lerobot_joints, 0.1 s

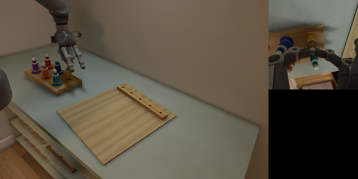R joints -52 64 -43 84 26 64 89, 626 233 138, -3 -10 -99, -31 -94 10, 8, tips 0 -19 158, 30 109 169, 0 13 160, -30 108 169. Torso joints 897. Base. Camera -55 -521 606, 76 37 -53, 49 -87 8
{"j1.pos": -52.0, "j2.pos": 63.7, "j3.pos": -43.3, "j4.pos": 83.7, "j5.pos": 26.0, "j6.pos": 63.7, "j7.pos": 88.7, "grip.pos": 5, "thumb_x.pos": 0.0, "thumb_y.pos": -18.7, "thumb_z.pos": 158.2, "index_x.pos": 30.3, "index_y.pos": 109.4, "index_z.pos": 168.6, "middle_x.pos": 0.0, "middle_y.pos": 12.6, "middle_z.pos": 160.0, "ring_x.pos": -30.3, "ring_y.pos": 108.3, "ring_z.pos": 169.1, "t1.pos": 897.4, "forward.pos": 0.0, "left.pos": 0.0, "turn_left.pos": 0.0}

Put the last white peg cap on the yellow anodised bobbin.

{"j1.pos": -50.8, "j2.pos": 63.3, "j3.pos": -42.0, "j4.pos": 85.1, "j5.pos": 28.8, "j6.pos": 60.7, "j7.pos": 87.3, "grip.pos": 3, "thumb_x.pos": 0.0, "thumb_y.pos": -17.2, "thumb_z.pos": 157.7, "index_x.pos": 30.3, "index_y.pos": 109.3, "index_z.pos": 168.6, "middle_x.pos": 0.0, "middle_y.pos": 11.1, "middle_z.pos": 159.5, "ring_x.pos": -30.3, "ring_y.pos": 109.3, "ring_z.pos": 168.4, "t1.pos": 897.3, "forward.pos": -0.1, "left.pos": 0.0, "turn_left.pos": 0.0}
